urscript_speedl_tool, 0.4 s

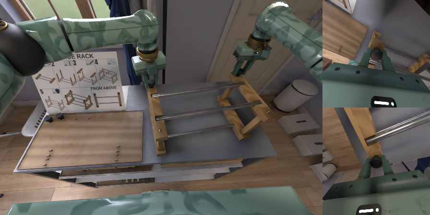R 351 372 471, 0 100 1, -100 0 -6, 30. L -42 371 397, 1 100 0, 93 -1 36, 30. Base. Camera 594, 0 81 59, 100 0 0

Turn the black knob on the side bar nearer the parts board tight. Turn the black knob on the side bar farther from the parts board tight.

speedl(in_tool([-0.002, 0.000, 0.000, -0.01, -0.01, 2.20]), a=5) # right
rq_move(213) # right
speedl(in_tool([0.001, -0.001, 0.001, 0.00, 0.00, 2.18]), a=5) # left
rq_move(210) # left
set_base([0.000, 0.000, 0.000])
